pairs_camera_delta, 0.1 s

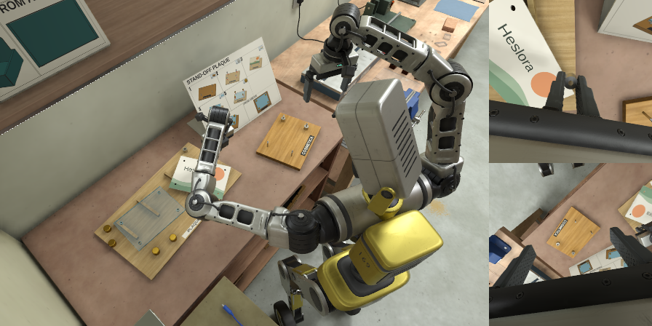R 229 -201 878, 0 58 81, -93 30 -21, 110. L -106 -52 1183, -11 47 87, 77 -52 38, 17. Base. Camera 1030, 0 -58 -81

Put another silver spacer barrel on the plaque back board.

R: position x=+0 y=+0 z=+0 | L: position x=+50 y=-16 z=+12 rotation rx=+0.0 ry=+3.6 rz=+4.6 grip=-1 | base forward=+0 left=+0 turn_left=+0.0
